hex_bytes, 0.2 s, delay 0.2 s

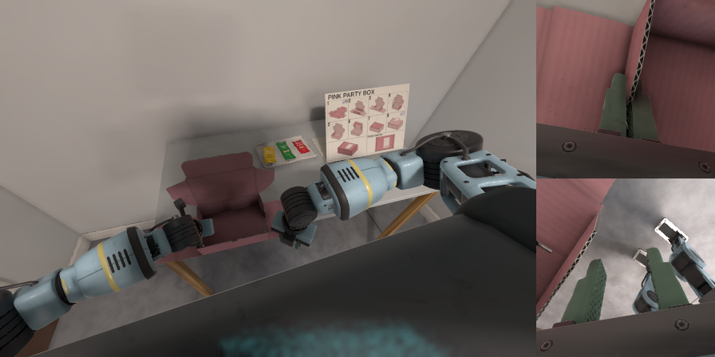R 68 578 249, 0 100 4, 90 2 -43, 40. L -232 614 311, -12 86 49, 97 0 24, 2. Base. Head -17 49. Camera 1416, 0 75 66, 100 0 0

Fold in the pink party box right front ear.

8B27068008097FD989981800800800800800800FF9800800800800800
